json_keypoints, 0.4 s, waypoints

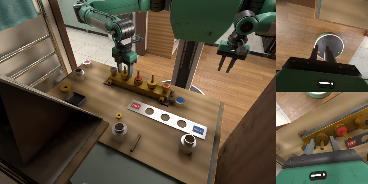R 497 -301 83, 1 -1 -100, 43 90 0, 54. L 380 140 118, 0 0 -100, -16 -99 0, 26. Camera 1076 -76 560, -69 -19 -70, -27 96 1
{"right": {"points": [495.4, -300.3, 202.9, 480.8, -334.5, 83.0, 512.6, -267.9, 82.8]}, "left": {"points": [379.7, 140.1, 237.9, 376.2, 117.6, 117.9, 383.8, 163.1, 118.0]}}

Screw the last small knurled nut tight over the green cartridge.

{"right": {"points": [494.7, -299.8, 202.9, 509.9, -335.3, 83.4, 482.6, -266.7, 82.4]}, "left": {"points": [379.8, 140.2, 237.8, 376.3, 117.6, 117.8, 383.9, 163.2, 117.9]}}
